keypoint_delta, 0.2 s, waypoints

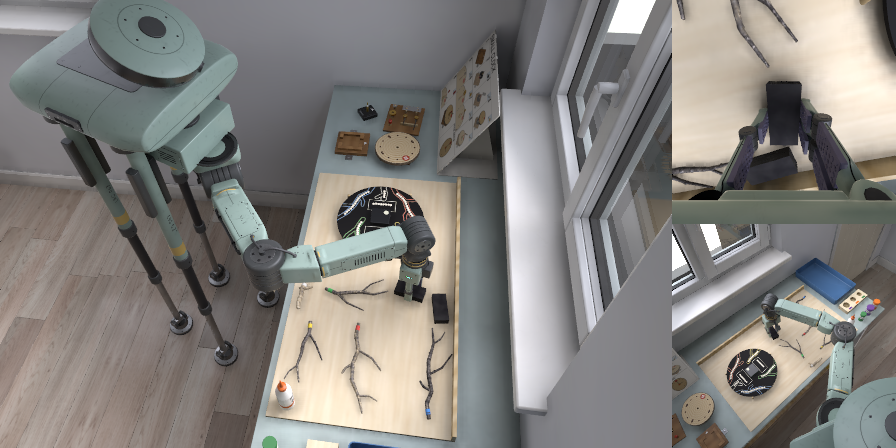R 141 1306 781, 0 100 0, 39 0 92, 36. Base. Camera 1338, -4 79 61, 100 5 0

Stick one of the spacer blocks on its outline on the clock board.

R500497500514500533486500467 B500500500
